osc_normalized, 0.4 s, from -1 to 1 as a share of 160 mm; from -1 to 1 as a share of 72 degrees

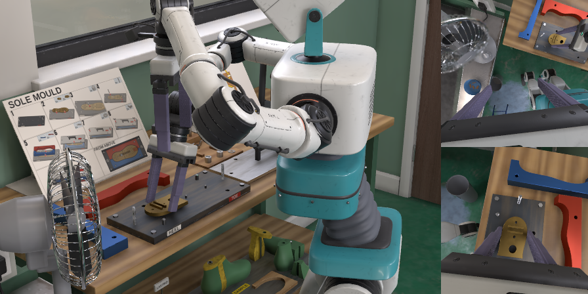R 446 12 44, 14 31 -94, 91 -42 0, 70. L 301 300 359, 0 0 -100, 0 -100 0, 128. Base. Camera -152 1599 887, 25 -89 -38, -97 -26 -1

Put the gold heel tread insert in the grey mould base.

[0.004, 0.002, -0.046, 0.000, 0.000, 0.000, 0.07, 0.000, 0.000, 0.000, 0.000, 0.000, 0.000, -1.00, 0.000, 0.000, 0.000]
